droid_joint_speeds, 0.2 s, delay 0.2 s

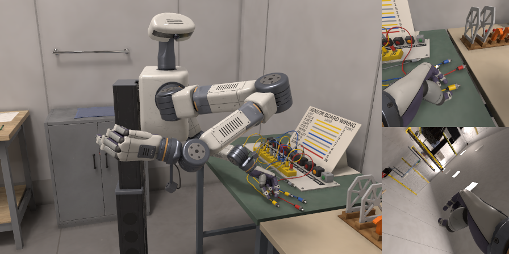R joints 104 26 103 125 -48 47 -135, -99 -525 453, -76 60 25, -60 -79 8, 12, tips 15 28 125, 15 66 125, 6 44 74, -10 40 66, -22 39 59. L joints 21 11 -62 99 -12 -67 99, 484 -93 35, 17 -53 -83, -95 -32 1, 11, tips 15 -28 124, 15 -65 125, 6 -44 74, -10 -40 66, -21 -39 60. Torso joints 816. Base. Camera 58 -1311 710, 6 96 -29, 100 -7 0

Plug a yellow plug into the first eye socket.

[0.00, 0.00, 0.00, -0.01, 0.00, 0.01, 0.00, 0.87, 0.000, 0.000, 0.000, 0.000, 0.000, 0.000, 0.000, 0.000, 0.000, 0.000, 0.000, 0.000, 0.000, 0.000, 0.000, -0.02, -0.04, 0.00, -0.14, -0.05, 0.11, 0.03, 0.89, 0.000, 0.000, 0.000, 0.000, 0.000, 0.000, 0.000, 0.000, 0.000, 0.000, 0.000, 0.000, 0.000, 0.000, 0.000, 0.000, 0.000, 0.000, 0.00]
